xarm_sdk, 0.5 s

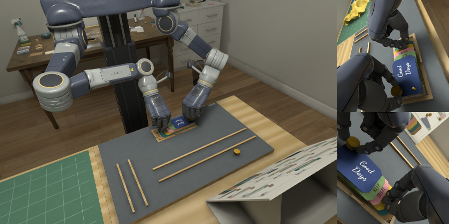R 411 3 45, 0 -10 -99, 99 14 -1, 0, tips 15 41 124, 23 48 125, 6 49 125, -10 43 58, -22 40 53. L 434 122 65, 0 -1 -100, -27 96 -1, 8, tips 13 -30 124, 18 -61 126, 7 -45 69, -10 -41 62, -22 -41 56. Base. Camera 955 -198 571, -73 31 -61, 44 90 -6
right.set_servo_cartesian([410.6, 3.0, 45.2, -179.4, 5.8, 98.1])
right.set_gripper_position(0)
right.move_thumb(15.0, 40.6, 124.1)
right.move_index(23.4, 48.0, 124.9)
right.move_middle(6.3, 49.2, 124.6)
right.move_ring(-10.2, 42.6, 57.8)
right.move_little(-21.9, 40.5, 52.9)
left.set_servo_cartesian([433.5, 122.4, 64.8, -179.6, 0.0, -164.1])
left.set_gripper_position(68)
left.move_thumb(13.3, -30.1, 124.5)
left.move_index(17.6, -60.7, 125.9)
left.move_middle(6.8, -44.8, 69.5)
left.move_ring(-9.8, -41.2, 62.1)
left.move_little(-21.6, -41.3, 55.9)
base.move(0.0, 0.0, 0.0)

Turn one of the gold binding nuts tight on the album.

right.set_servo_cartesian([409.1, 2.2, 39.0, -179.0, 6.2, 98.2])
right.move_thumb(15.9, 47.0, 122.1)
right.move_index(22.8, 47.9, 124.1)
right.move_middle(6.0, 47.1, 123.6)
right.move_ring(-10.3, 42.7, 57.5)
right.move_little(-21.6, 40.5, 53.0)
left.set_servo_cartesian([434.3, 122.6, 64.2, -179.6, 0.0, -164.1])
left.set_gripper_position(0)
left.move_thumb(8.2, -46.4, 122.8)
left.move_index(22.2, -47.5, 122.9)
left.move_middle(6.8, -44.8, 69.1)
left.move_ring(-9.8, -41.2, 62.3)
left.move_little(-20.9, -41.4, 55.1)
base.move(0.0, 0.1, 0.0)
